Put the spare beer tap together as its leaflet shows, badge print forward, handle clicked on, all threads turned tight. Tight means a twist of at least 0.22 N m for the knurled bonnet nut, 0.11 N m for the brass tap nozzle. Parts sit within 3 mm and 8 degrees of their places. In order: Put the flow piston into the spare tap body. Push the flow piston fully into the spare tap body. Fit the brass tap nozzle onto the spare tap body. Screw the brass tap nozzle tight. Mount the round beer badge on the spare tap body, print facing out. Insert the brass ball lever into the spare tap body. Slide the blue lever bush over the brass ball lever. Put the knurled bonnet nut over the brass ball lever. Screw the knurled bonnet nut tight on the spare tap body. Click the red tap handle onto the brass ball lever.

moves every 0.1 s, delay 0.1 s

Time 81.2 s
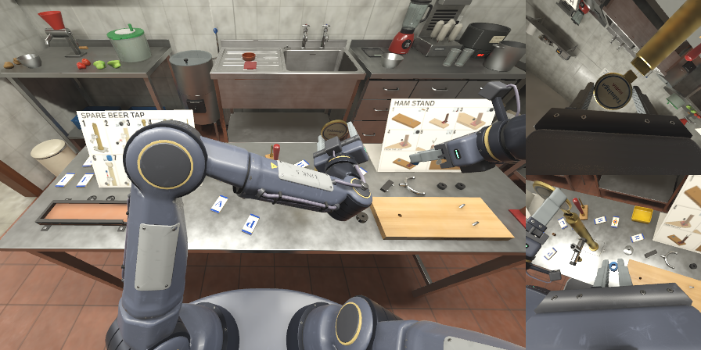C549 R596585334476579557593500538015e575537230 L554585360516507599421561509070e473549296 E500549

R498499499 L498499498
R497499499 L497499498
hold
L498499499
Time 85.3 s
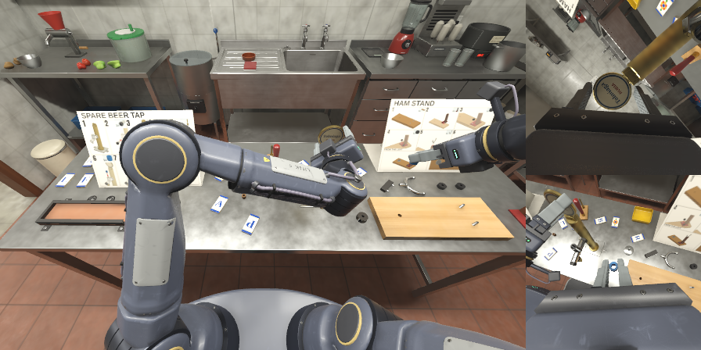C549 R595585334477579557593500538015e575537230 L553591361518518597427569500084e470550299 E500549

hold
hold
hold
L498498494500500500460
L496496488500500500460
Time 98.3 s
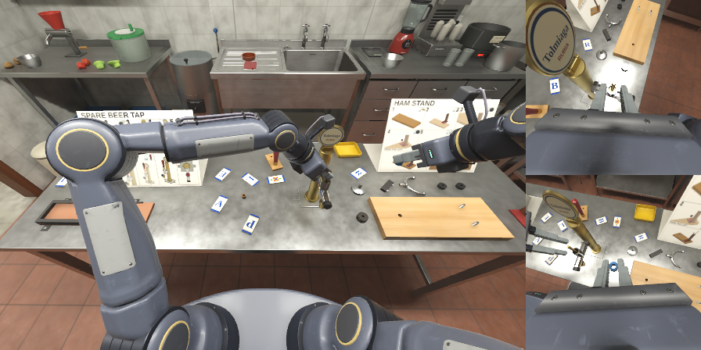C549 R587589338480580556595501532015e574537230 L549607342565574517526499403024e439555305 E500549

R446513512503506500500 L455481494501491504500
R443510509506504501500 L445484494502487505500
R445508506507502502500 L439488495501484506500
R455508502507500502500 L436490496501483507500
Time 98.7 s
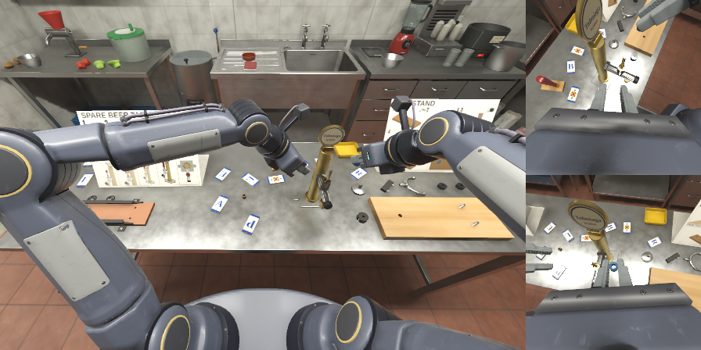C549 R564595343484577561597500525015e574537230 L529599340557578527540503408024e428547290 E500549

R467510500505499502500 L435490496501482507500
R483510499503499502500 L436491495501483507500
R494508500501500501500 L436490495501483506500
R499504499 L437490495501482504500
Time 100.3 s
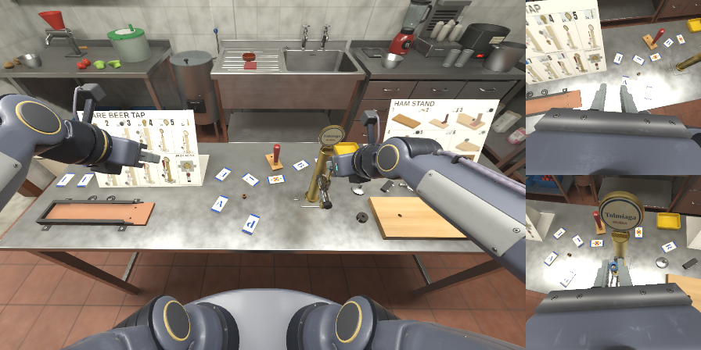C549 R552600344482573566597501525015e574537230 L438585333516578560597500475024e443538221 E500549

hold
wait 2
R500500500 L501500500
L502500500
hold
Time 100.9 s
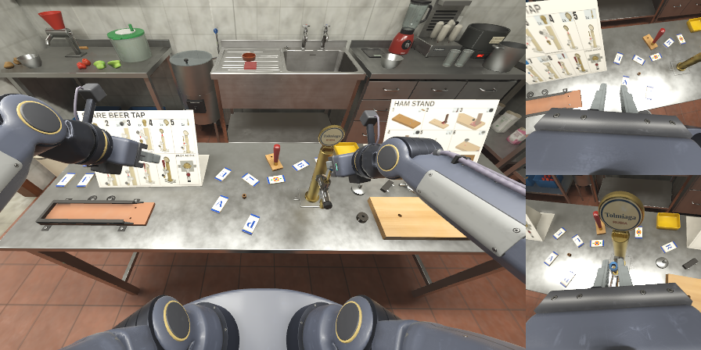C549 R552600344482573566597501525015e574537231 L438585333516578560597500474024e443538221 E500549

hold
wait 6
R501501500
R501503500
R501504500
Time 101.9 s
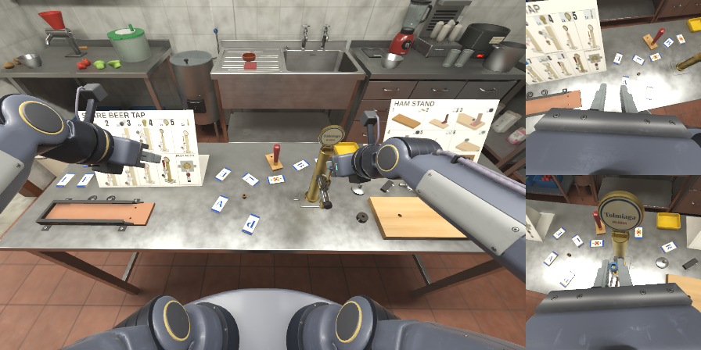C549 R553601344482573566597501525015e574537231 L439585333516578560597500474024e443538221 E500549

R501504500
R500503500
R500503499
R500503499
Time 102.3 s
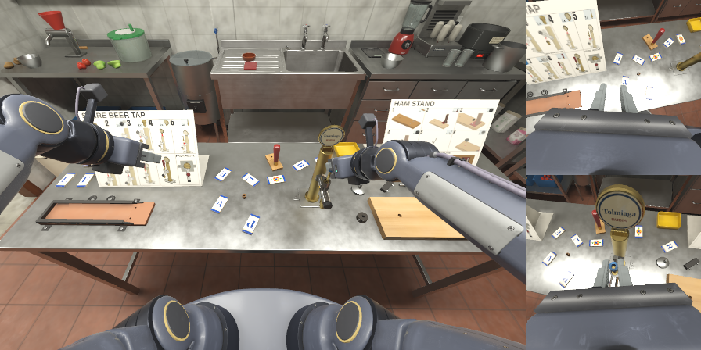C549 R553603344482573566597501525015e574536232 L439585333516579560597500474024e443538221 E500549

R500504499
hold
R500501500
hold
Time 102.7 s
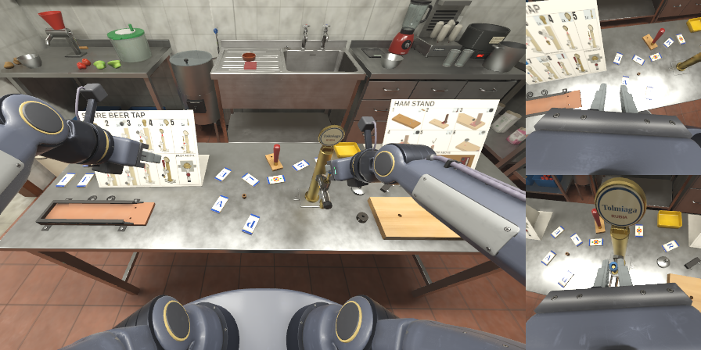C549 R553604344482573566597501525015e575536232 L439585333516579560597500474024e443538221 E500549

hold
hold
R500508499499500503500
R500517499498500505500
R500523499498500507500
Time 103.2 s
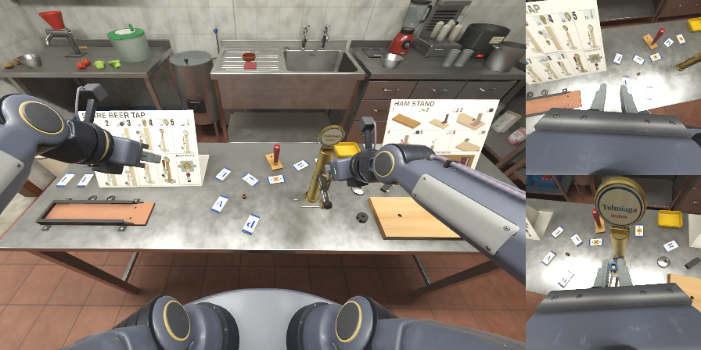C549 R553605344481573566597502525015e575536233 L439585333516578560597500474024e443538221 E500549

R501521500498500507500
R500515499
R500507499
R501503499
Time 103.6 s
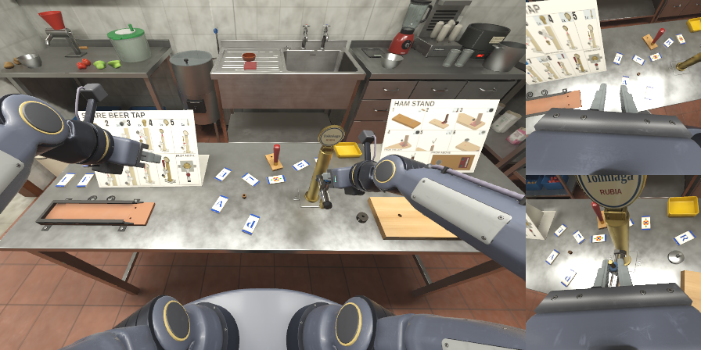C549 R553614344475573564596511525015e579536237 L439585333516579560597500474024e443538221 E500549

R502501500
R502500500
R503500500
hold
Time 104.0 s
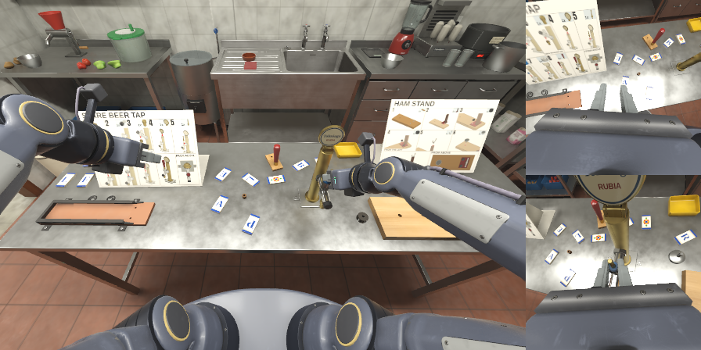C549 R553615344475573563596511525015e579536238 L439585333516579560597500474024e443538221 E500549

R504500500
R503501500
R502501500501501497500
R501502499502501493500
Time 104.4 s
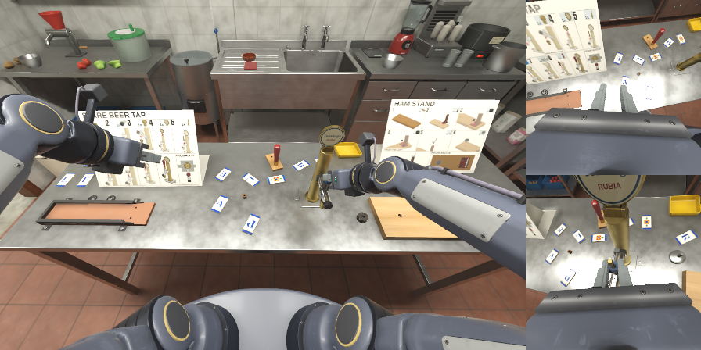C549 R553615344474573563596511526015e580536238 L439585333516578560597500474024e443538221 E500549

R500502499502500492500
R500502499501500495500
hold
R500500499500500499500
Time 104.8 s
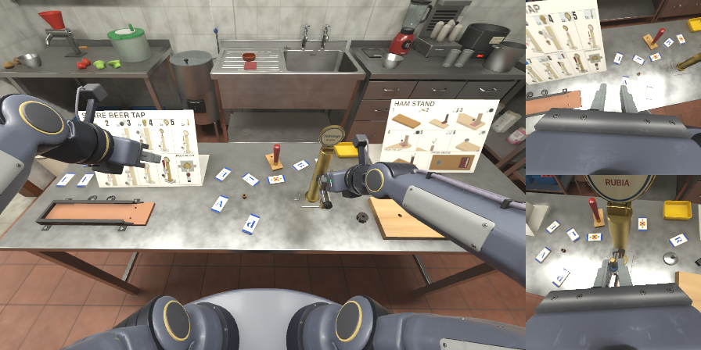C549 R553616344481573565597502525015e578536238 L439585333516579560597500474024e443538221 E500549

hold
hold
R500499500500500500514
hold
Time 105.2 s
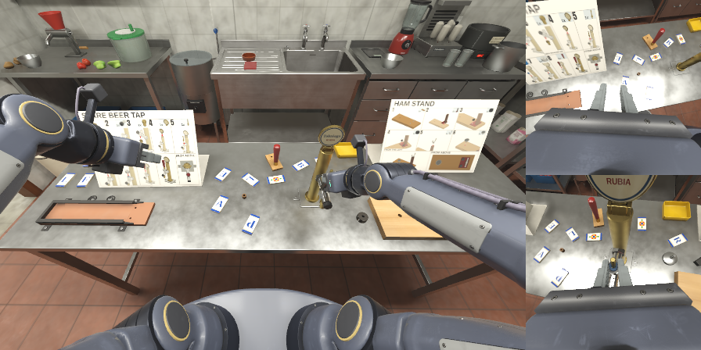C549 R553616344482574565597502525015e578536238 L439585333516579560597500474024e443538221 E500549

hold
hold
hold
hold
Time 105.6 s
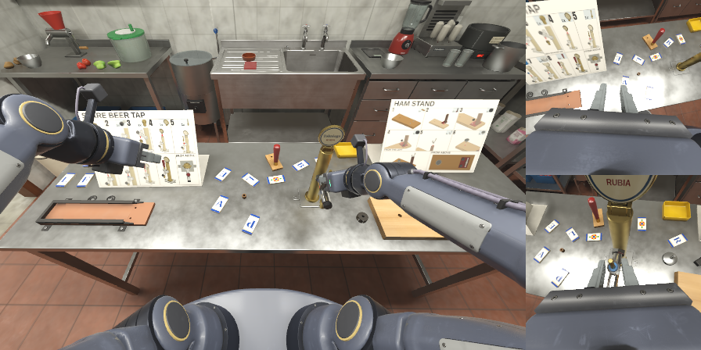C549 R553616344482574565597502525029e578536238 L439585333516579560597500474024e443538221 E500549

hold
hold
hold
hold
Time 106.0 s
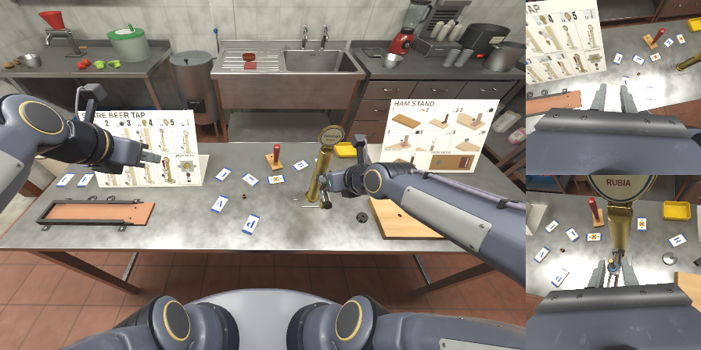C549 R553616344482574565597502525029e578536238 L439585333516579560597500474024e443538221 E500549

R502496495500500500531 L506503504500500500530
R503492491 L514508511
R505486486500501500500 L525514519499501501500
R509483483499502500500 L533518526498502501500
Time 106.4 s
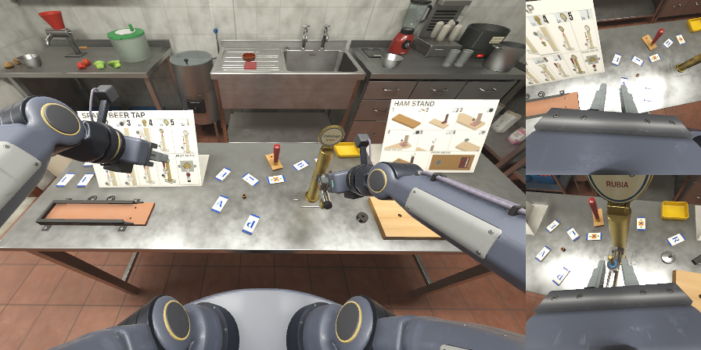C549 R554613342482574565597502525029e576536235 L443588337516579560597500474025e442537223 E500549

R520488485498506501500 L538521531498502501500
R533498489496511501500 L541522534498502500500
R546509494493517501500 L543522534498502500500
R555518497491521502500 L543523534499502500500
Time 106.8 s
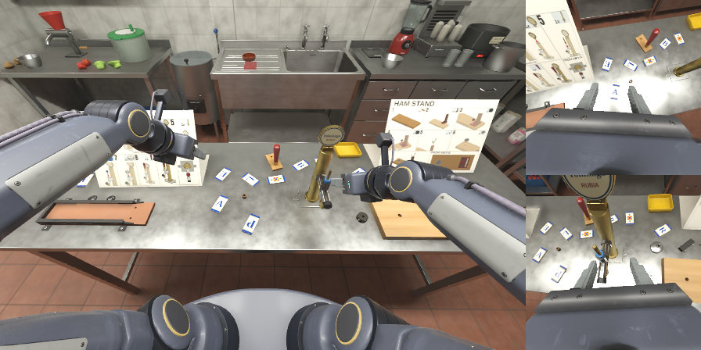C549 R564610336489576564599504513060e572537226 L459597350517581556596500471054e432536240 E500549

R555526499491523502500 L542522535499502500500
R553532498491523502500 L543522534498503500500
R548539498491523502500 L543523534498502501500
R543545498490524502500 L544523534499502501500
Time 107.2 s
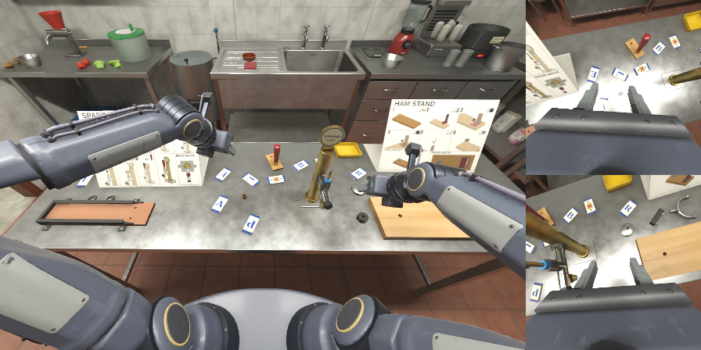C549 R588622335506584554598506479060e572535234 L477607365518583553595499468054e418543270 E500549

R532545498491523502500 L541522532499502501500
R523544497491523502500 L540522532499502501500
R504540496492522502500 L540521532499502501500
R488535497493520501500 L540522532498502500500
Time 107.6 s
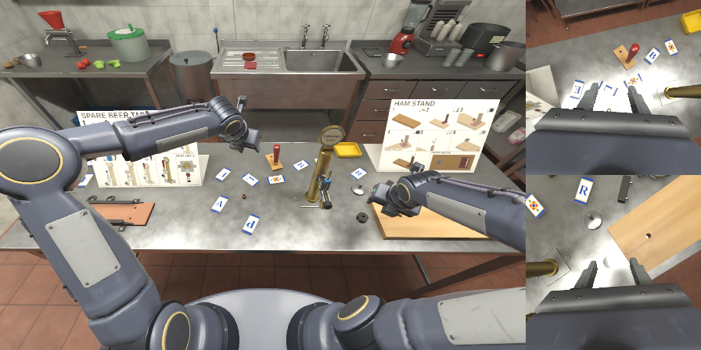C549 R599642335518591537585504447060e585538251 L495617380518585550594500465054e425553296 E500549

R481526498494516500500e529518531 L539522531498502500500
R483516499496511500500 L536520529499502500500
R489508498498507500500 L529515523500502500500
L518509515500501500500e519518517
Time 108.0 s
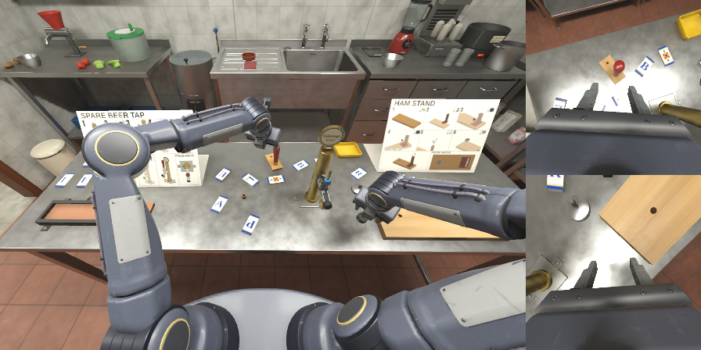C549 R592652334524594525572500431060e597544263 L512626393519586547593500462054e439564313 E500549

L507503507
hold
R499499499
hold
hold
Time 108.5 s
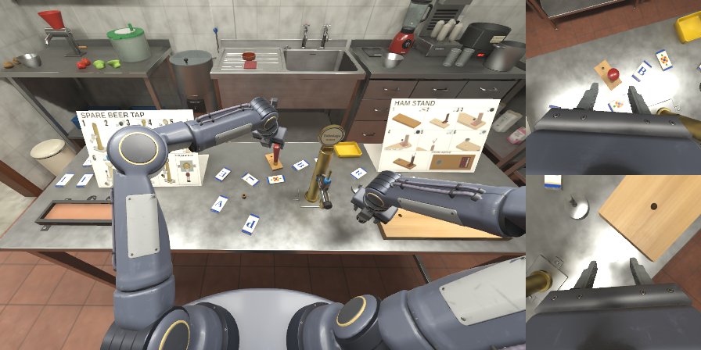C549 R592652334524594525571500430060e597545264 L515628396519586547592500462054e445568317 E500549

hold
R499499499
L498498498
hold
hold
R499499499
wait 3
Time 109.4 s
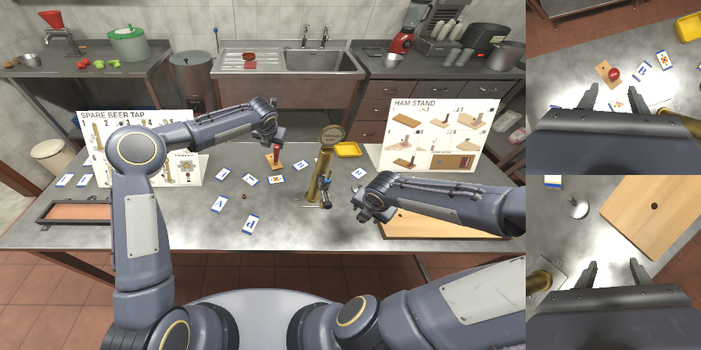C549 R592652334524594525571500430060e597545264 L515628396520586547592500462054e444568317 E500549

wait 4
R501504501500500500488 L501506503
R503510504 L503513508
R505516506 L505521513
R506518506 L506524515
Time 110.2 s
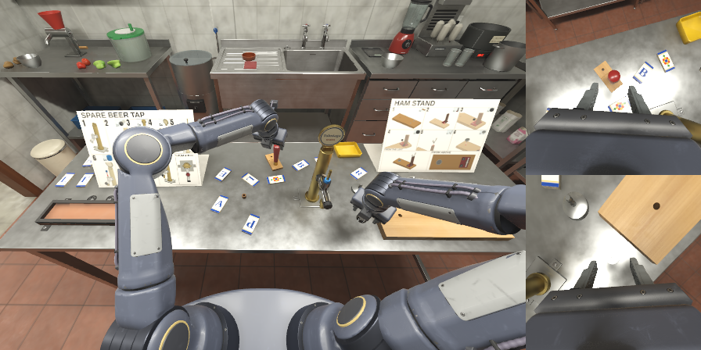C549 R593655335524594525571500430060e599546266 L516631398520586547592500462054e446570319 E500549

R505518505 L506524513
R504515504 L504520510
R502512502 L502515507
R501509502 L501510505
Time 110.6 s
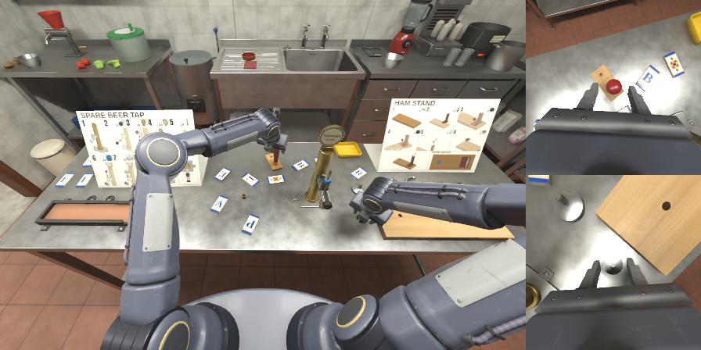C549 R595663338524594524571500430048e603551272 L518641404519586547592500462054e450576323 E500549

L500505502
hold
L499499499
hold
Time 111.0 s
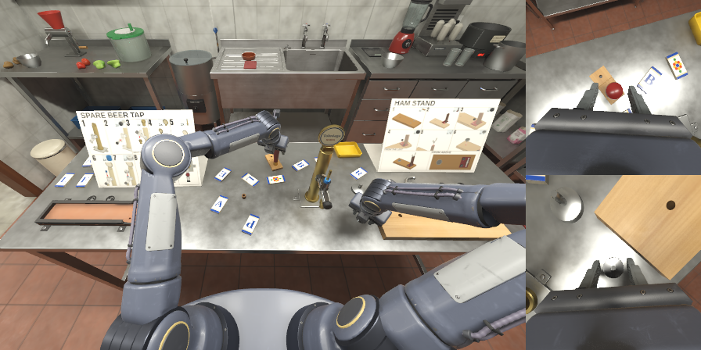C549 R596665338524594525571500430048e604553275 L519643405520586547592500462054e451578324 E500549

R499499499500500500460 L499499499500500500460
R499500499500500500460 L499499499500500500460
R499499499500500500460 L499499499500500500460
hold
R500499499
R500499499500500500465 L499499499500500500460
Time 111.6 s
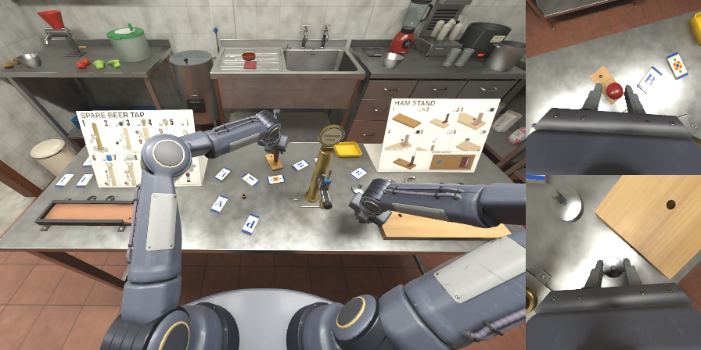C549 R596665338524594524571500430035e604553275 L519643405519586547592500462034e451578324 E500549

L499499499500500500471
hold
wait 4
R499494499 L499494499
R498486499501499500500 L499487498
